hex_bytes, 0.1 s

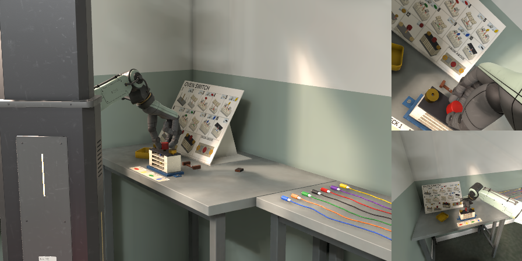R -113 445 2106, 5 100 -1, 85 -4 53, 19, tips 20 37 148, 31 73 150, 8 76 149, -13 51 67. Base. Camera 545, 0 19 98, 100 0 0

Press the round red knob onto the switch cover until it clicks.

800800800800800800D6A7FF7C1808805822807805820806800800800800800800
